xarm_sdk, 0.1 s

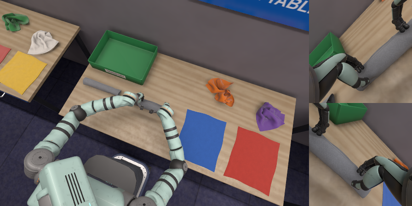R 577 -135 48, -17 7 -98, 98 1 -17, 24, tips 13 20 105, 18 57 105, 4 57 105. L 577 31 47, -17 -7 -98, -99 0 17, 26, tips 13 -20 104, 18 -59 105, 4 -57 105. Base. Camera 247 -209 1122, 31 13 -94, 39 -92 0
right.set_servo_cartesian([577.1, -135.3, 48.0, -170.0, -3.9, 89.7])
right.set_gripper_position(258)
right.move_thumb(12.8, 20.3, 104.7)
right.move_index(17.5, 57.4, 105.0)
right.move_middle(3.6, 57.1, 104.6)
left.set_servo_cartesian([576.6, 31.4, 47.5, 170.2, -4.0, -89.3])
left.set_gripper_position(269)
left.move_thumb(12.6, -19.8, 104.1)
left.move_index(17.9, -58.7, 105.1)
left.move_middle(3.5, -57.3, 104.6)
base.move(0.0, 0.0, 0.0)

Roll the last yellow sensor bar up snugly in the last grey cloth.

right.set_servo_cartesian([581.8, -135.6, 43.4, -169.6, -3.9, 89.7])
right.set_gripper_position(276)
right.move_thumb(12.7, 21.1, 104.2)
right.move_index(17.5, 58.9, 105.0)
right.move_middle(3.4, 59.7, 105.3)
left.set_servo_cartesian([581.6, 30.5, 45.4, 170.0, -4.0, -89.3])
left.set_gripper_position(282)
left.move_thumb(12.8, -19.6, 104.1)
left.move_index(17.8, -58.3, 105.9)
left.move_middle(3.5, -59.5, 105.7)
